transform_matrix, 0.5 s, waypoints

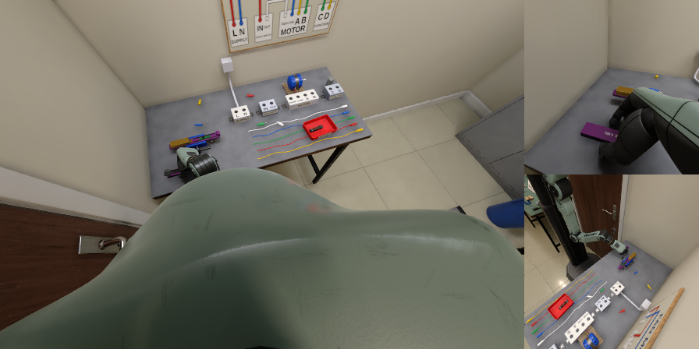R 492 240 819, -1 53 -85, 100 2 0, 23, tips 20 27 149, 20 86 150, 8 52 89, -13 48 80. Base. Camera 86 -16 1512, 38 -11 -92, -27 -96 0
matrix: -0.018 1.000 -0.012 0.492 0.849 0.021 0.528 0.240 0.528 0.000 -0.849 0.819; gripper: 0.023; thumb: 0.020 0.027 0.149; index: 0.020 0.086 0.150; middle: 0.008 0.052 0.089; ring: -0.013 0.048 0.080
base: 0.000 0.000 0.000

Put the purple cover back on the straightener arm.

matrix: -0.017 1.000 -0.011 0.492 0.849 0.021 0.528 0.241 0.528 0.000 -0.849 0.818; gripper: 0.014; thumb: 0.019 0.032 0.149; index: 0.020 0.078 0.150
